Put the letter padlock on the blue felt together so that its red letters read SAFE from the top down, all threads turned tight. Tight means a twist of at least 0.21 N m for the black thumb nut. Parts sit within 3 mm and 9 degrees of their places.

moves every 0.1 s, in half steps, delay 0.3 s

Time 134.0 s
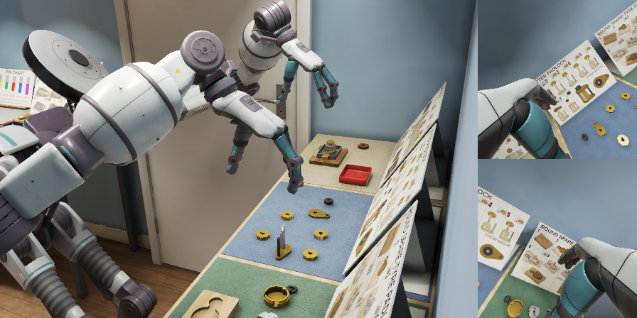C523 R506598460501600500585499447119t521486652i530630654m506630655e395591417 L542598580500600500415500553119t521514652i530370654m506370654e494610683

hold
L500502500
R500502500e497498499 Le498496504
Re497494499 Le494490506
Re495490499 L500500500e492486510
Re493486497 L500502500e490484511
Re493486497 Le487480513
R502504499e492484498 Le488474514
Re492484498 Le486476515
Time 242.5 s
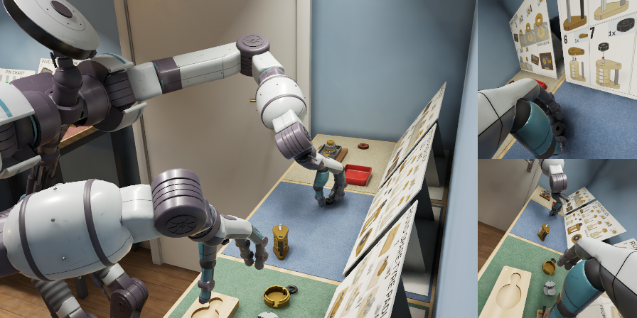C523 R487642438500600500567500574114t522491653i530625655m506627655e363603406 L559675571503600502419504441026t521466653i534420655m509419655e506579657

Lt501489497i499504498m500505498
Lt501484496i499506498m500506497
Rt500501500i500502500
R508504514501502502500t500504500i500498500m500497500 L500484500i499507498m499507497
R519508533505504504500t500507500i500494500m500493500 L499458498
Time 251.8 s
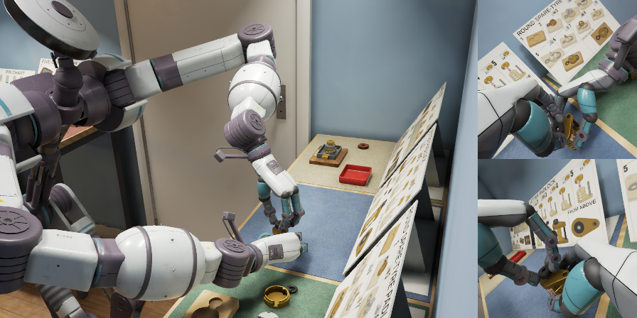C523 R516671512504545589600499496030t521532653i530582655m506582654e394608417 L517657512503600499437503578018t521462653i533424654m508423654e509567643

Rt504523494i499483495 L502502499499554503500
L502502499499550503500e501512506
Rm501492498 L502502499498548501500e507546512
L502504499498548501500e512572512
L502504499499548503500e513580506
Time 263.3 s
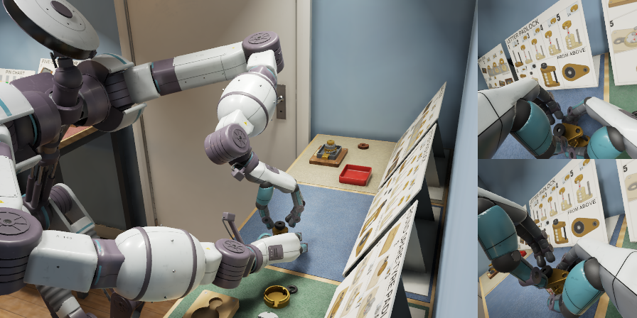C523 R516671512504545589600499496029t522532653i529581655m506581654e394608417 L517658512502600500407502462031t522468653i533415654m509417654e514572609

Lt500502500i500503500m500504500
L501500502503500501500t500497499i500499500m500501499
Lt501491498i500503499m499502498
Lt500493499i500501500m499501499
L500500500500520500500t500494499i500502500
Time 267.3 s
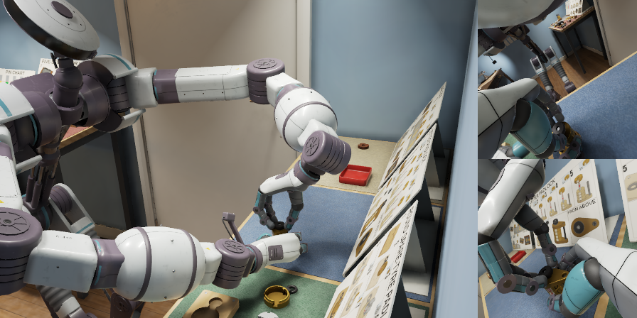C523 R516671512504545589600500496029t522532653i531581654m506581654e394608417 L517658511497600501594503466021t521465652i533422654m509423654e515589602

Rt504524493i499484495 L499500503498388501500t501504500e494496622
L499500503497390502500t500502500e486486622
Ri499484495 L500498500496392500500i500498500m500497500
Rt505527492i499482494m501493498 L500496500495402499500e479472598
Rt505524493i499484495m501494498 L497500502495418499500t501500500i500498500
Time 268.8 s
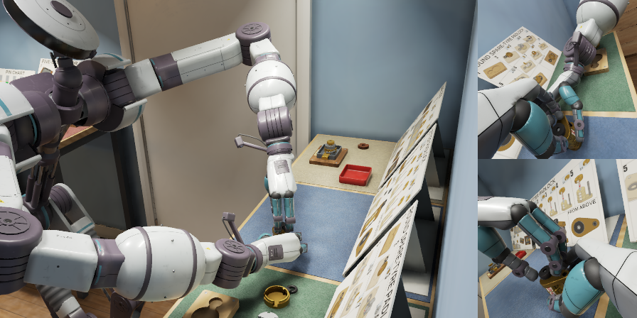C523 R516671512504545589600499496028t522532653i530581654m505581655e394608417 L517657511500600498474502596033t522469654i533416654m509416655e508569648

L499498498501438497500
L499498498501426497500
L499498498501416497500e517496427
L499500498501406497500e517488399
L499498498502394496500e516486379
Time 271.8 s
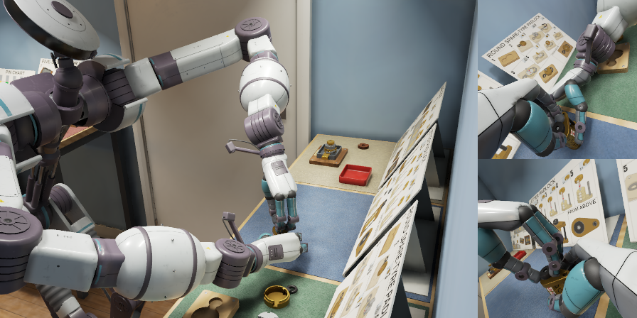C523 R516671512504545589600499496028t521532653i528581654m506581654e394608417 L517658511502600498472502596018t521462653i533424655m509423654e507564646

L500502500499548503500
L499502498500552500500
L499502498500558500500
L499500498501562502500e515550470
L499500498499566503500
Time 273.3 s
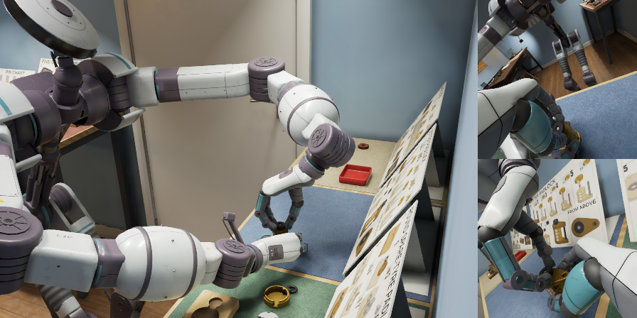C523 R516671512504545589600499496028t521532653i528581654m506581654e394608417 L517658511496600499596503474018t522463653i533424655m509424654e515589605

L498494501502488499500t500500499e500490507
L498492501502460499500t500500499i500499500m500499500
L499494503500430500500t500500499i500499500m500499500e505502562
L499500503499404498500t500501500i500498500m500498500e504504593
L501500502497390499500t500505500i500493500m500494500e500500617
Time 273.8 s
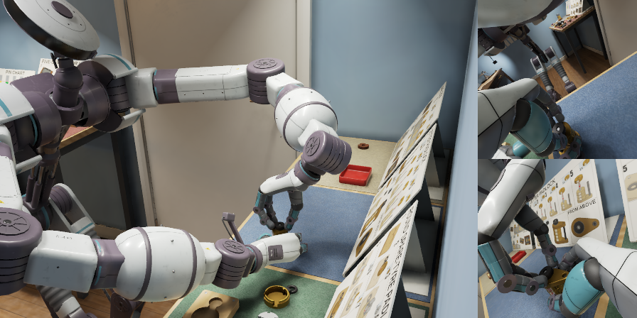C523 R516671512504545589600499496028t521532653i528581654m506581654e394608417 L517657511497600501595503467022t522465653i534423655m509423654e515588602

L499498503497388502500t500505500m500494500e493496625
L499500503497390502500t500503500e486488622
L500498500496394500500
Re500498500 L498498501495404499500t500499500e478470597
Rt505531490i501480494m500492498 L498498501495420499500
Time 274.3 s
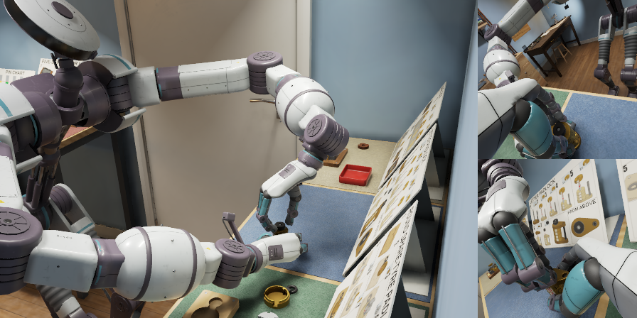C523 R516671512504545589600499496028t521532653i528581654m506581654e394608417 L517657511498600500581502559033t521470653i534416655m509416654e514586629

Rt505532489i501479493 L498498501496430500500e481456551
Rt506533488i500478492m501491497 L500500500496434500500
Rt505530490i500480493 L500498500496442498500
Rt504523493i500484495m501494498 L498498501496448498500
Rt505526492i500482494m500492497 L498498501499450498500e491462508
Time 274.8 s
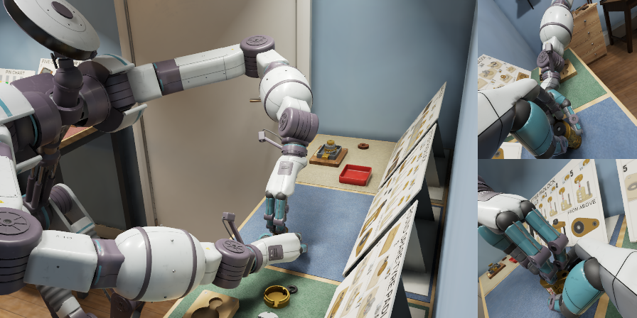C523 R516671512504545589600499496028t521533653i529581654m506582654e394608417 L517657511499600498514502599033t521469653i534415655m509416654e510575646

Rt504523493i499484495m500494498 L498498501499452498500e496494509
L498500501499450498500
L498502501499446498500
Rt505527492i500482494m501493497 L499498498499444498500
Rt506530490i500480493m501491497 L499498498499444498500
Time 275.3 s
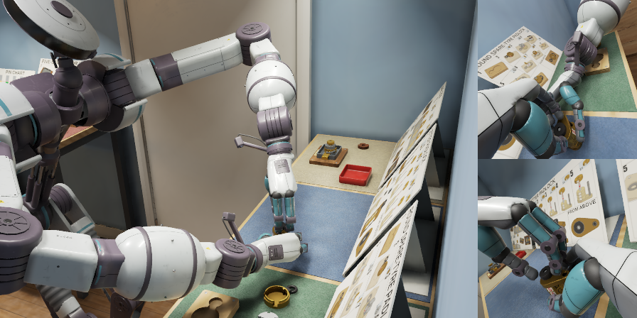C523 R516671512504545589600499496029t521532653i529581654m506582654e394608417 L517657511501600498473502596033t521469653i534415655m509416654e508569648

Rt506533489i500478493m501490497 L499498498499438498500
Rt505527492i499482494m500492498 L500498500501426497500e514502445
Rt505523494i499484495m500494498 L499500498501414497500e517490423
L498500497501404497500
Rt505527492i500482494m500493497 L499500498502394496500e516490374
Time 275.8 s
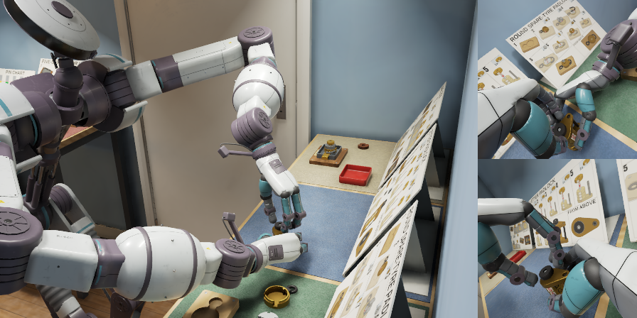C523 R516671512504545589600499496029t521532653i529581654m506582655e394608417 L517657512502600498420503560033t521469653i534415655m509416654e510571641

Rt506530490i500480493m500492497 L499500498503388498500
Rt506534489i500478493m501491497 L498502497503390498500t500499500i500501500m500501500e507502370
L497504499503408498500t500495500i500505500m500504500
L497502499505430497500e497500416
R500498500498500501500t505533489i500478492 L498504501504460500500t500496500i500505500m500504500
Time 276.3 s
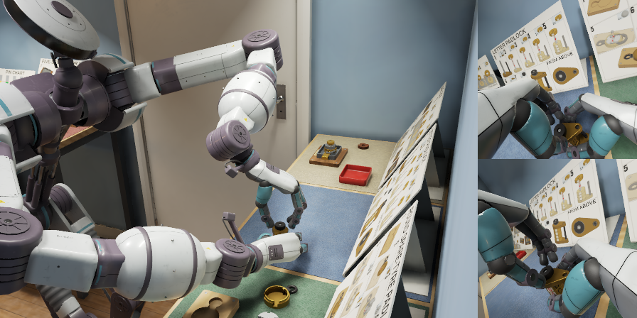C523 R516671512504545589600499496028t521532653i529581654m506581654e394608417 L517658511502600499403502476032t521469653i534415655m509416654e514571613

Lt500501500i500505500m500504500
Rt505531490i500479493 Lt500502500i500505500m500504500
Rt504524493i499483495m500493498 Lt500499500i500501500m500499500
Rt504523494i499484495 L500500500502502499500t501493499i500501499m500500499
Rt505525493i499483495 L498500501502522499500t501491498m500501499e497484511
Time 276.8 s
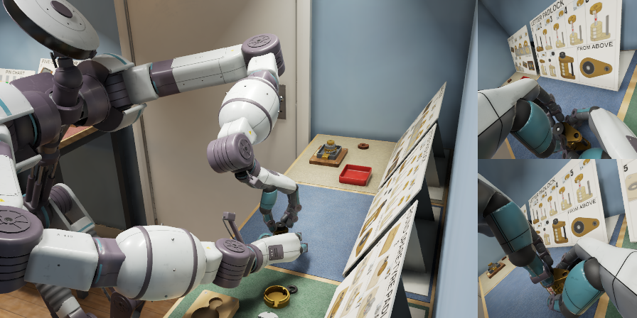C523 R516671512504546589600500496028t522532653i530581654m506582655e394607417 L517658511502600502416503446023t521467653i534424655m509423654e513571603

Rt505528491i500481494m500492497 L498500501500546500500
Rt505525492i500483494m500493497 L499498503500576500500t500493498i499503499
Rt504528491i499481493m501492497 L502500503500598500500t499493499i499505499m500503500e499490608
Rt505531490i499478493m501491497 L502500503498610501500t499491498i499506499m500504499e492492623
Rt505532489i499477492m501490496 L499500503498612501500t499489498m500505499
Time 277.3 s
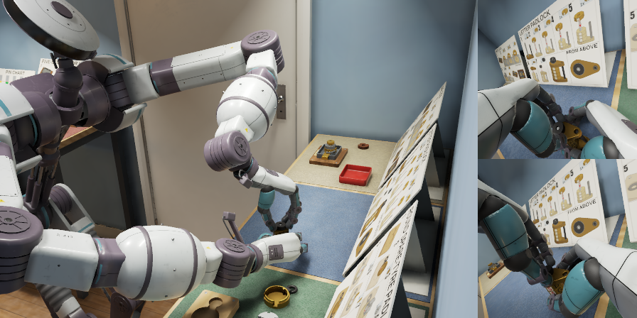C523 R516671512504546589600500496029t522532653i530581655m506582655e395608417 L517658511503600502403504475020t523463653i534423654m509422654e513569610

Rt504529491i500479493m500491497 L499500503498606501500t500487497i499506498m500505498e485514623
Rt505532489i500477492m500490496 L499500503497598502500t500486497
L501500502497586502500t500487496e481494574
L501500502497572502500e483478545
L500500500498560504500t499487496
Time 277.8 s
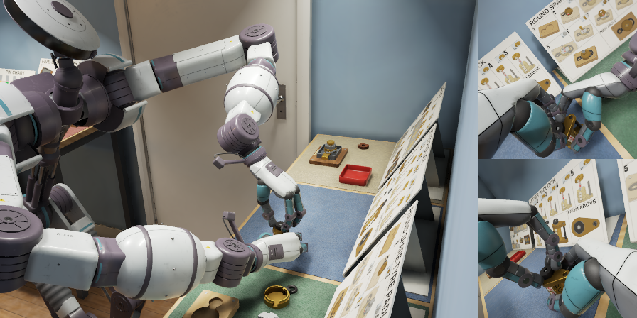C523 R516671512504546589600500496028t522533653i529581654m505582654e394608417 L517658511503600500425503566019t522463653i534424654m509423654e510569639

Rt505529490i500480493m501492497 L500500500498556504500
Rt505533489i500478492m501490497 L503500501498554501500
L503500501498550501500
Rt505531490i500479493m501491497 L500500500499548503500e505532509
Rt504525493i499483495m501493498 L500500500499548503500
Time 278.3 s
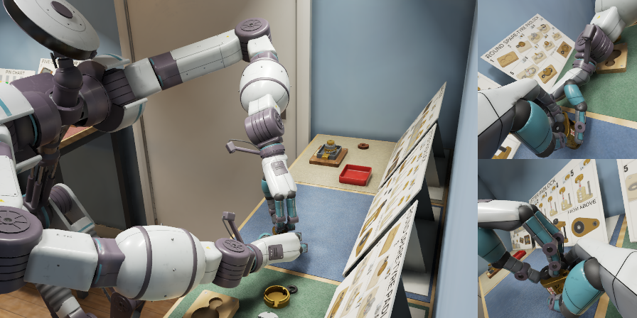C523 R516671512504546589600500496028t522533653i530581654m506581654e394608417 L517658511502600498473503596018t522462653i534424654m509423654e507565646

Rt504523494i499484495m500494498 L500500500499548503500
L500500500500550500500
Rt504525493i500483495m500493498 L499500498500558500500
Rt505529491i500481494m501492497 L499500498499564503500m499506497e515550470
Rt506532490i500479493m501491497 L499500498499566503500
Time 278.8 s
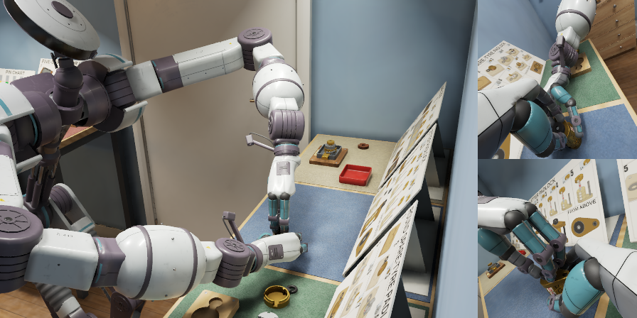C523 R516671512504546589600500496029t521532653i529581654m505581654e394607417 L517658512501600497522503597019t522462653i534424654m509423654e509575647

Rt506533489i500478493 L499500498501580502500
Rt505531490i500480493 L497500499503594501500e521534411
Rt506533489i499479493m500491497 L498500497503604501500e520520388
L498498497503610501500e514508375
L499498498504614500500
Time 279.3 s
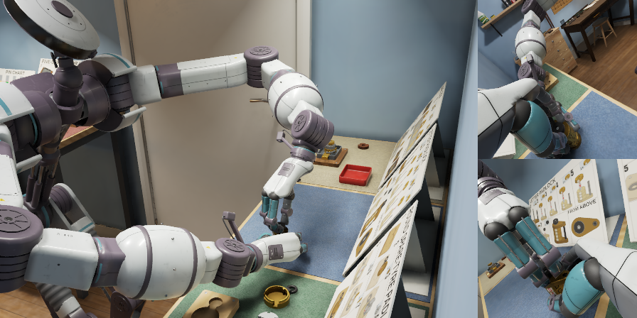C523 R516672512504546589600500496028t521532653i530580654m506581654e394608417 L517658512498600496582504557018t522463653i534424654m508423653e514587634

L497498499504612500500e501496376
L496498498506594499500
L496496498505572497500t499489497i499504499m500504499
L498496501503542498500t499495499i500502500m500502500e497494460
L498494501t499500500i500499500m500499500
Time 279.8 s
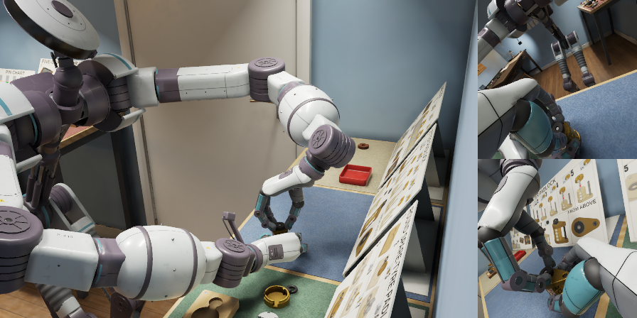C523 R516671512504546589600499496028t521532653i529580654m505581654e394608417 L517658511496600499596504472018t522463653i534424654m508423653e515589605

L498494501503484498500t499500500
L500492500503460498500t500500499m500498500e501496530
L501494502502452499500t500499499i500499500m500498500e502494538
L501496502500456500500t501501499i500497500m500497500
L499500503500460500500t501503500i500496500m500497500
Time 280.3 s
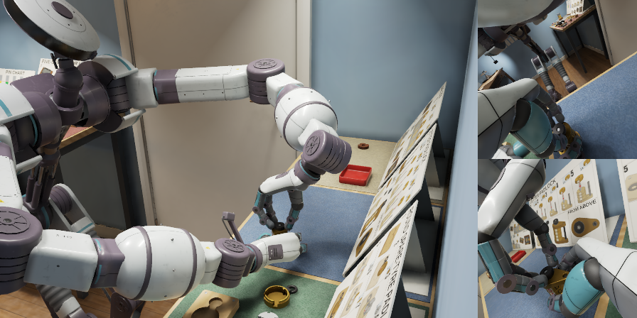C523 R516671512504546589600499496028t521532653i529580654m505581654e394608417 L517657511496600501596504472023t521466653i534423654m508422653e515588603

Rt506532489i500480493 L498502501499462498500
Rm501492497 L500500500499462498500t500502500e501500541
Rt505534489i500479493 L501500502500460500500
L501500502498436501500e497492569
Rm501491497 L501500502497408499500t500499500i500498500m500499500
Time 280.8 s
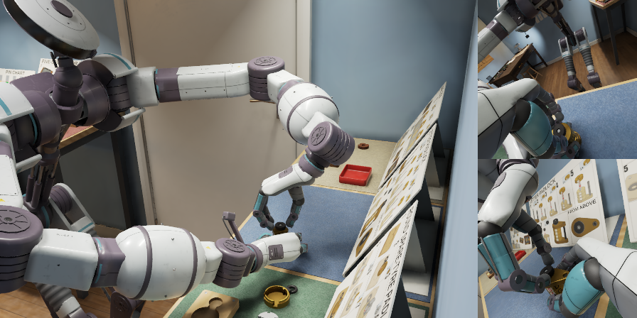C523 R516671512504546589600500496028t522532653i529581654m505581654e394608417 L517657511497600500600503504029t522469653i534419654m508419653e516588613

L500498504497394499500i500497501m500498501e486486618
Rt505529491i501482494m501493497 L499500503497394499500t499500501m501497501
Rt504525493i501484495m500494498 L500496500496406500500e480470591
Rt505529491i500482494m500493497 L500496500496422500500i500499500
Rt505527492 L498498501497430499500e481454551
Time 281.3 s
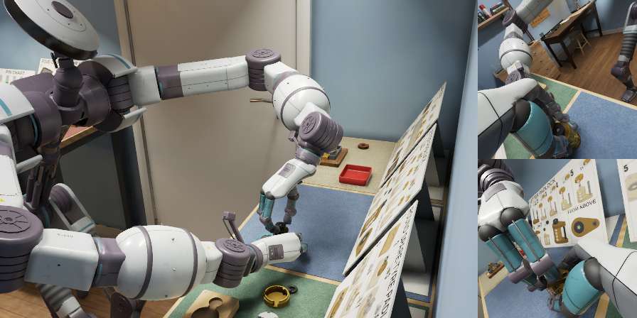C523 R516671512504546589600500496028t522532653i529581654m506581654e394608417 L517658511498600499567502574031t522468653i534416655m508417654e513585636

Rt505526492i499483495m501493498 L498498501496434498500
Rt505530491i500481494m501492498 L500498500496442498500e485442518
Rt504526493i500483495m501493498 L498500501497448499500
Rt505526492 L498498501499452498500e491466508
Rt504523493i499484495m500493497 L498500501499452498500e496498509
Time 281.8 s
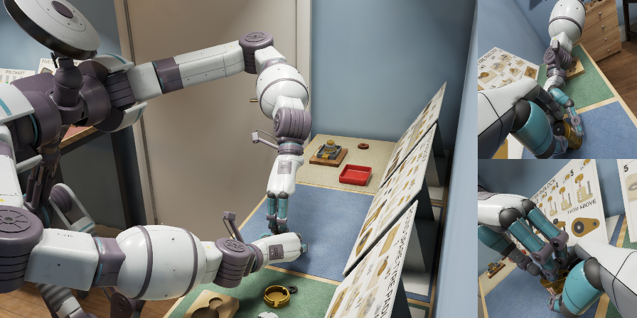C523 R516671512504546589600500496028t521532653i529581655m506582655e394608417 L517657511500600497509503600033t521469654i534416655m509416654e509572647

Rt505525492 L500500500499448498500e501514509
Rt505528491i499481494m500492497 L500498500499446498500
Rt506532490i500479493m501491497 L500500500501444497500
Rt506533489i500478492m501490496 L501498497501444497500e507502477
L501498497501436497500
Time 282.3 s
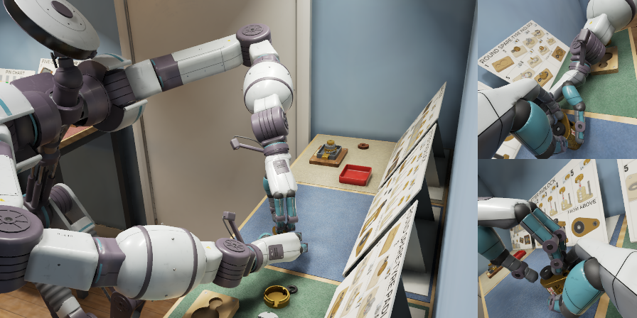C523 R516671512504546589600500496028t521532653i529581655m506581654e394607417 L517657512500600497463503593033t521469654i534416655m509416654e508570648

L500498500501424497500e514498445
L500498500501414497500
L499498498501402497500e517486395
Rt505531490i500480493m500492497 L498500497502392496500
Rm500491497 L498500497502388496500e512496367
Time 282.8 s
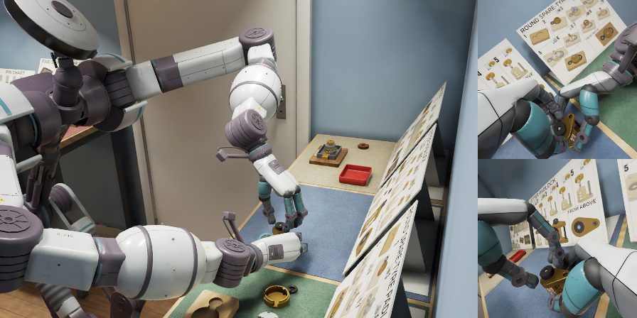C523 R516671512504546589600500496028t521532653i529581654m506581654e395607417 L517657512501600498414502551033t521469654i534416655m509416654e511571637

Rt506533489i500479493 L497502499503392498500t500497500i500503500m500501500
L497502499505410497500t500493500i500506500m500505500e502510398
L497504499506434499500e496494419
L499502498504464500500t500494500i500506500m500505500
L500500500503486498500t500500499m500505500
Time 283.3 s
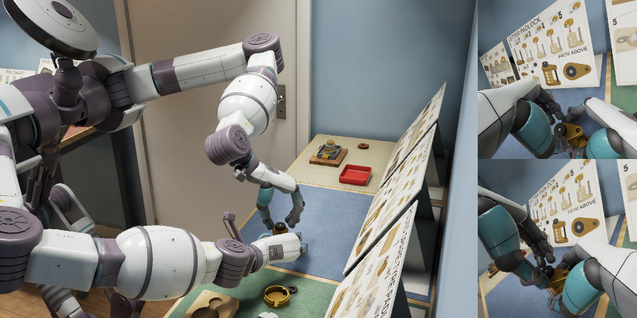C523 R516671512504546589600500496028t522532653i530581654m506581654e395608417 L517658512502600500411502455025t521465654i534419655m509419654e514572608

Lt501496499i500502499m500501500
Lt502490497i499504498m500502499
L500500500500504500500
Rt505530490i499480493 L502498499500524500500t502492498i499503499m500500499e499488517
Rt504523493i499484495m501494498 L503498501500550500500i499504499m500500499
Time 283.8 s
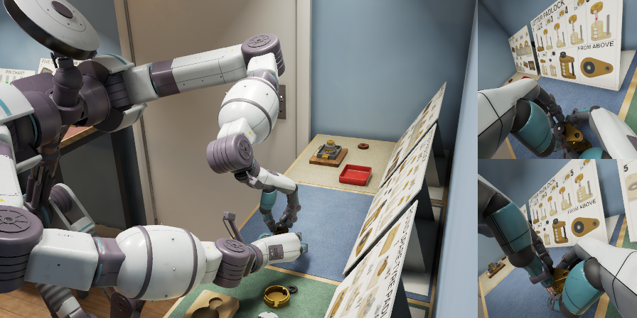C523 R516671512504546589600500496028t522533653i530581654m506581654e394608417 L517658512503600502416503445020t521463653i534422655m509423654e513571602

Rt504525493i500483495m501493498 L503498501500578500500t501491498i499505498m500501499e499484573
Rt504526492i500481494m501492497 L501500502500600500500t500490498i499506499m499502500
Rt504529491i500479493m500491497 L501500502498612501500t500488497i499506498m499503499e492494628
Rt504532489i499477492m500490496 L499500503498612501500t501487497i499507498m500504499
L499500503498604501500t501486496i499508498m500504498e485510623
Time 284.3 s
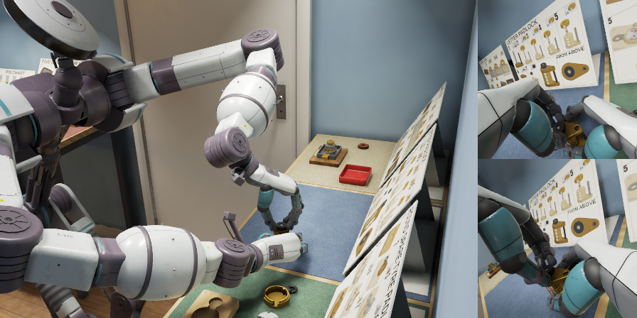C523 R516671512504546589600500496028t523533653i530582655m506582655e395607417 L517658511503600502400503496019t522462653i533422654m509423653e513568616

Ri500477492 L501500502497596502500
L500500500497586502500e482494571
L500500500497570502500e484482544
Rt505529491i500480493m501491497 L500500500497560502500
Rt505531490i499479493 L500500500498556504500e491486517
